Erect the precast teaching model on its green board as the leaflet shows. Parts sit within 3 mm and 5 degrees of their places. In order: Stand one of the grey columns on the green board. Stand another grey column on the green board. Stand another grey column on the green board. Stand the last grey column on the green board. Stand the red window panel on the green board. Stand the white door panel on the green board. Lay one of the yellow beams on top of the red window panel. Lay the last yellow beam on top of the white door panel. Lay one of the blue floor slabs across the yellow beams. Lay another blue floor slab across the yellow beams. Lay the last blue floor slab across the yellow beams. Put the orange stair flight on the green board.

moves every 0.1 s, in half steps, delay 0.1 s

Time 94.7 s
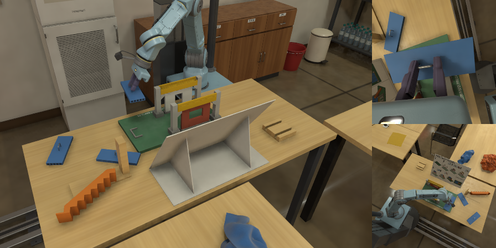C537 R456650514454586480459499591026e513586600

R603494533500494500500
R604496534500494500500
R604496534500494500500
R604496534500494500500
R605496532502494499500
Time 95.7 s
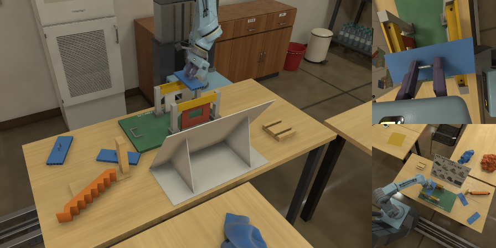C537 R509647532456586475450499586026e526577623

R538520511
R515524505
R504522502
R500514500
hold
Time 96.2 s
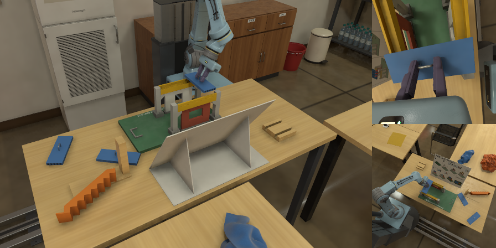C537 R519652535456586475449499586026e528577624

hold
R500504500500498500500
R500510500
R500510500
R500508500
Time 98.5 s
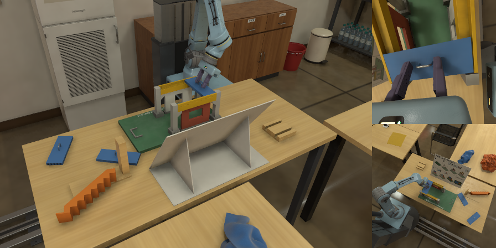C537 R519657536457587474448499585040e528578623

R517452511
R509456506
R504474502
R501492502
hold
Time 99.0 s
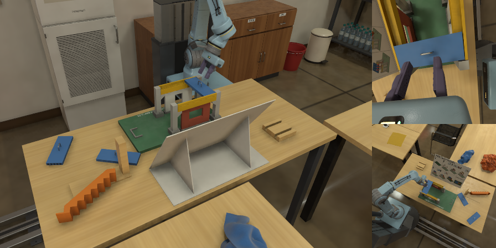C537 R522647538457587474447499585040e527576628

hold
B500498500
B500494500
R499500498 B500489500
B500483500
B500477500
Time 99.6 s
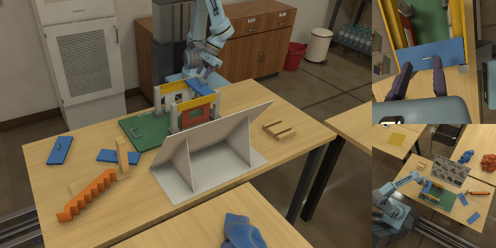C537 R519647536457586474447499585040e523576626

B500471500
B500466500
B500461500
B500457500
B500452499
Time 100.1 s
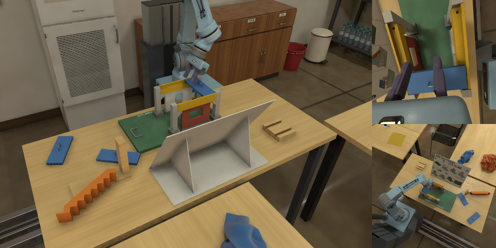C537 R504647527457586474447499585040e511576618

B500448499
B500444500
B500440500
B500437500
B500434500
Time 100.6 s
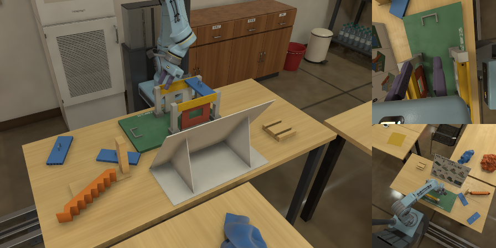C537 R475647510457587474448499585040e480576600

B500432500
B500431499
B500430499
B500428500
B500428500
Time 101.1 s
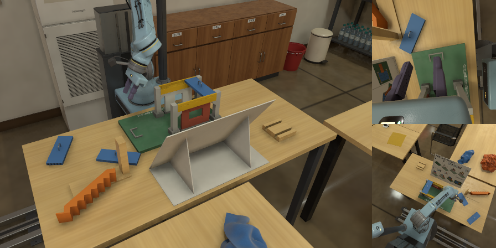C537 R445647493457587474448499585040e454576585

B500428500
B500429499
B500430499
B500431500
B500433500
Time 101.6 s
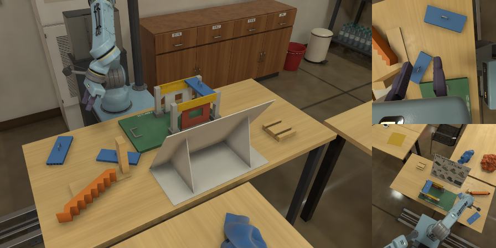C537 R412647473457587474448499585040e420576565

B500436500
B500438500
B500442500
B500446500
B500451499
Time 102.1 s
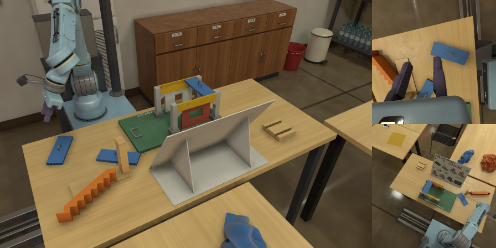C537 R380647455457587474448499585040e386576545

B500455499
B501459500
B501464500
B500469500
B500475500
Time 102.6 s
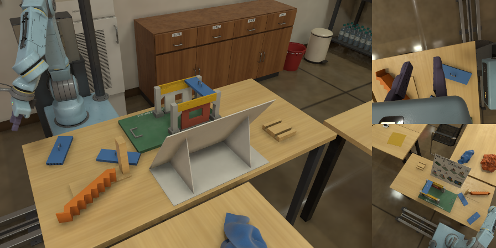C537 R362647444457587474448499585040e368576534

B500481500
B500487500
B500492500
hold
hold
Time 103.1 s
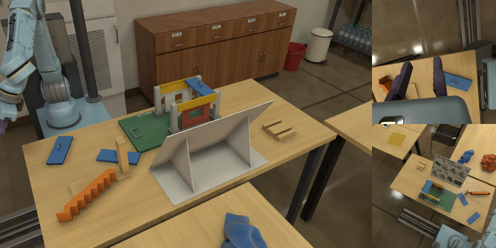C537 R357647441457587474448499585040e362576531

hold
hold
hold
R501488502500500500504
R505478504
R523488509500496500500
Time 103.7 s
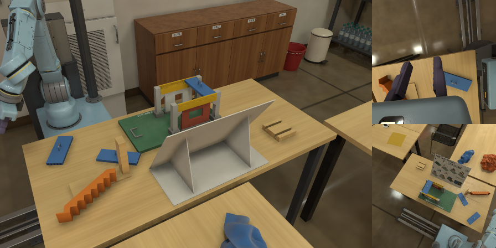C537 R357646441457587474448499585042e362576531

R545508514500492500500
R566526521500484500500
R581540525500474500500
R591548526500470500500
R593550525500470500500
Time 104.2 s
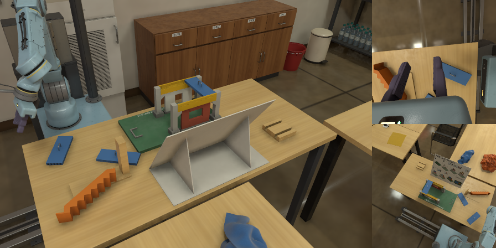C537 R373651447461586468436499577044e364576534

R592550528500468500500
R594548529502468499500
R592548528502468499500
R591550526500468500500
R594550527499468498500
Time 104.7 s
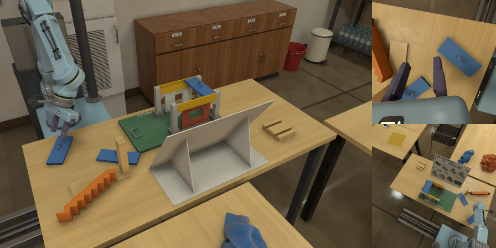C537 R396663453471587460418499557044e369577532

R594548527499468498500
R594548527500468500500
R594548527502468499500
R594548527502468499500
R591546526499470498500
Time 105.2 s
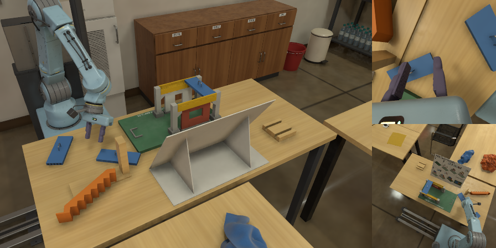C537 R421677461484587453405499530044e379580526

R580546519499476498500
R560542511500486500500
R533536500500494500500
R512530492
R500516493
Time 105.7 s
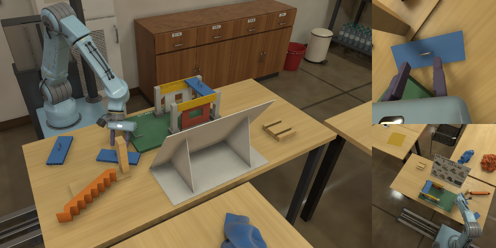C537 R440688466493587451401499512044e392586520

R501506497
hold
hold
R497510492500498500500
R495520484502498499493
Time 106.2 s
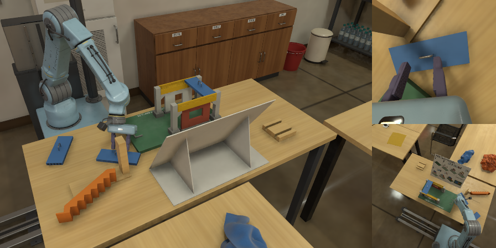C537 R440691465494587451401500512044e393587519

R498524482
R501520487500500500500
R503512493
hold
hold
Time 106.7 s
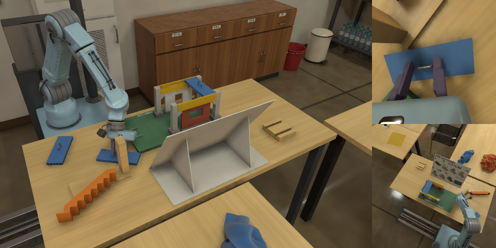C537 R440696461494587451401500511037e396589515

R500500500500500500481
hold
hold
hold
hold
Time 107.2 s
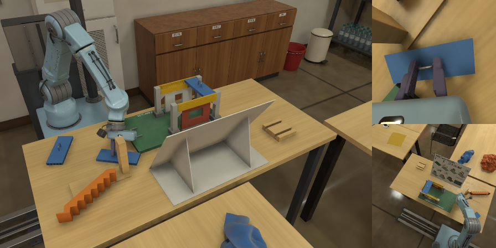C537 R440696461494587451401500511027e396589515

hold
R500498500
R500492500
R500484500
R501476502
R501474502
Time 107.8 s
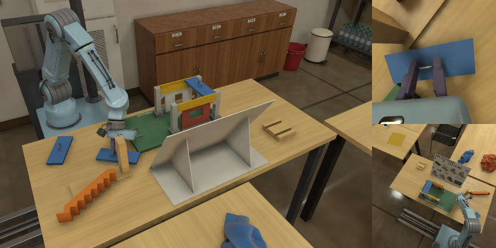C537 R440694461494587451401500511027e395589516

R500482500
hold
hold
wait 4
R501500502
hold
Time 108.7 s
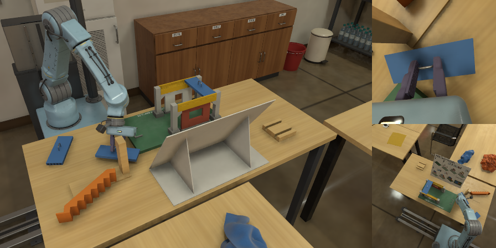C537 R440691461494587451401500511027e393587517

hold
hold
R501484502
R504468507500504500500
R509464518500514500500
R514470529500524500500
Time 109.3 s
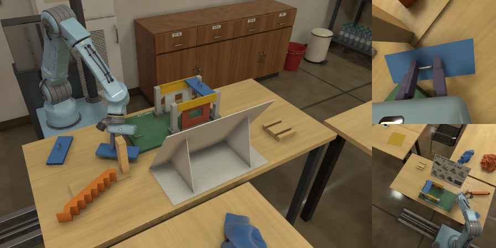C537 R440687462494587451401500513027e392586518

R515476531500532500500
R513480527500536500500
R513486527500538500500
R513486527498538501500
R512486526498538501500
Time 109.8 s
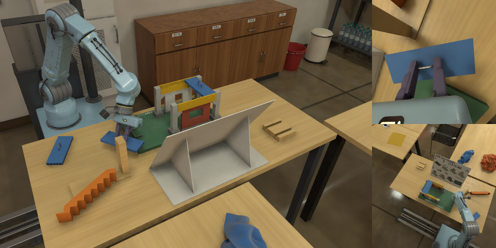C537 R444681470480587455409500541027e395587522

R513486527500540500500
R511486528500540500500
R512486526500538500500
R513486527500538500500
R515486526500538500500
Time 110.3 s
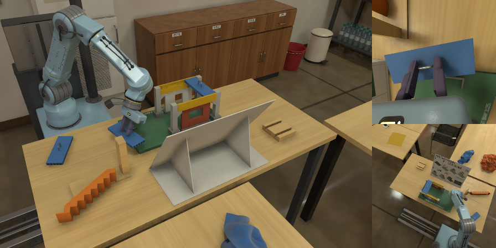C537 R447677478463587466432500573027e402589523

R516486528500538500500
R515486526500538500500
R515486526500538500500
R515486526500538500500
R515486526500538500500
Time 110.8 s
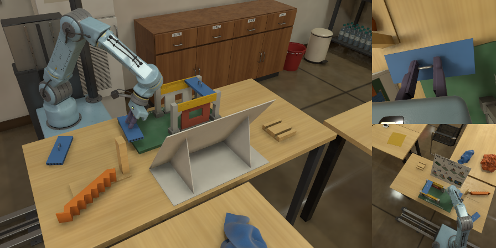C537 R451674484455587480459500591027e406592523

R518486527500536500500
R518486527500538500500
R517486525500538500500
R519486526500538500500
R519486526500538500500
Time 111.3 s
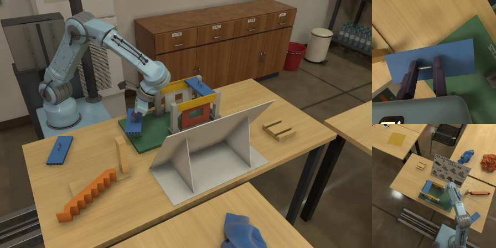C537 R455670492450587497494500600027e410594523

R519486526500538500500
R518486524500538500500
R521486525500538500500
R523484523500538500500
R523484523500538500500
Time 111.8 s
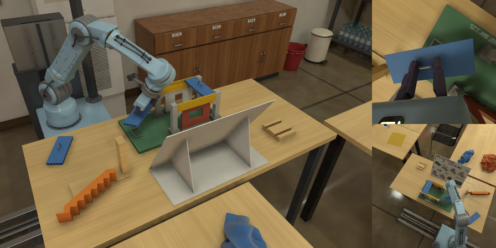C537 R461666499453587515530500595027e413596523

R522486522500538500500
R522486522502538499500
R523486521502536499500
R513492513500522500500
hold
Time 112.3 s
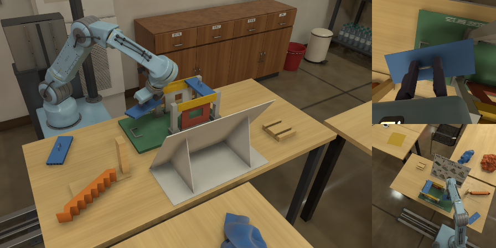C537 R467662505461587530561500579027e414597523

R500498500
hold
R501498502500502500500
R510494508500516500500
R520488516500530500500
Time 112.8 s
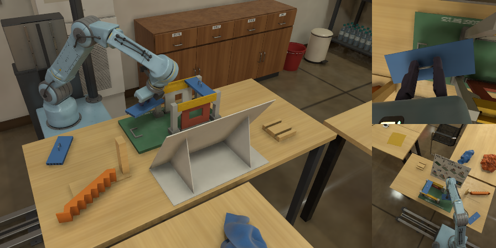C537 R467662505462587532564500577027e414597523

R525486520500538500500
R525486520500538500500
R527484518500538500500
R528484520500538500500
R527486516500538500500
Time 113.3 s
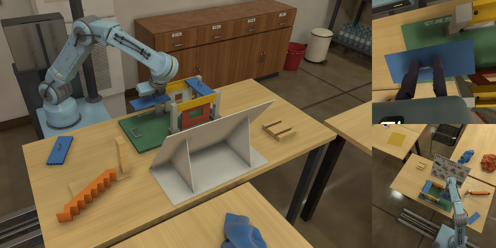C537 R474659510474587542586501552027e415597525

R527486516501538497500
R529486515501538497500
R527484516500540500500
R529486515500538500500
R528486513500538500500
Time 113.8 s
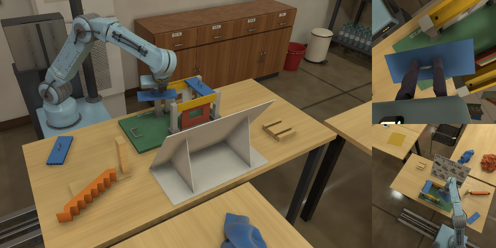C537 R482655515493587549599500514027e414595529

R529486512500538500500
R531484511500538500500
R531484511500538500500
R530486509502538499500e500494526
R530486509501538497500e500494529
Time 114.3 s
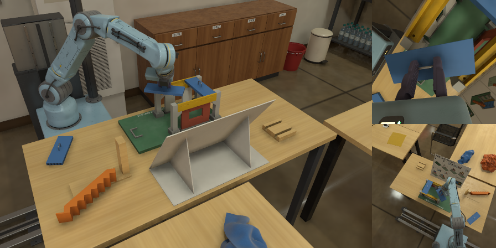C537 R490651518508587548598501482027e414594533

R531486511499538498500e498494526
R530486509500538500500
R530488509500538500500
R530490509500538500500
R531490511502538499500
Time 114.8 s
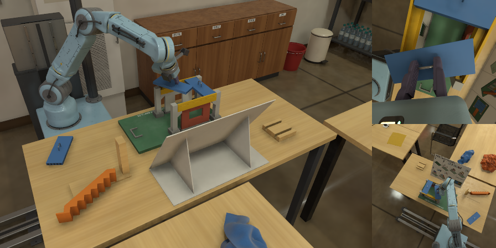C537 R499648521527587541584500445027e414593541

R532490508502538499500
R532492508500538500500
R535496510500536500500
R537504512499532498500
R530518509499524498500
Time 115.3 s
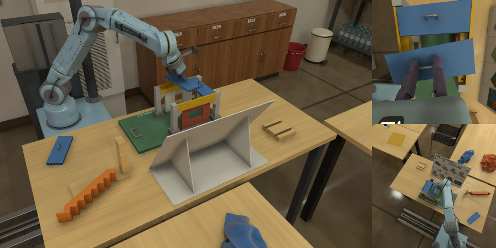C537 R507646523539587531562500422027e415593546

R519530507500514500500
R509532503
R503524501
R500512500
hold
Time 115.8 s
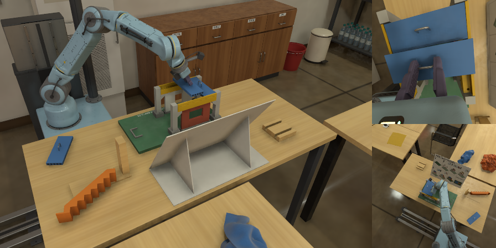C537 R512652525542587526552500415027e418595550

hold
R497500499
hold
hold
R500504500
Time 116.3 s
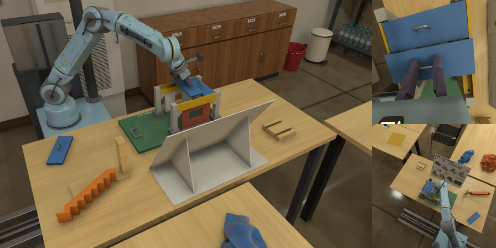C537 R512653525542587526552500415027e418595550

R500508500
R500510500
R498508501
R500510500
R500512500
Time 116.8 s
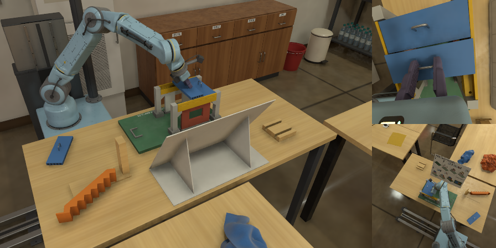C537 R511656525542587526552500415027e418595550

R500514500
R498512501
R500506500
hold
hold
R500502500500500500514
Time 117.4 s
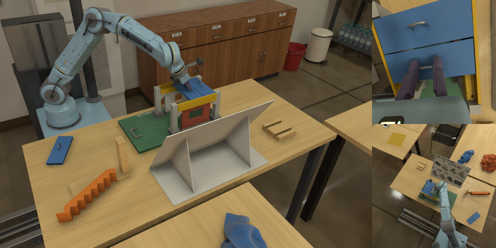C537 R512658525542587526552500415027e419596550

R500502500500500500512
hold
hold
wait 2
R501498497
R498494494
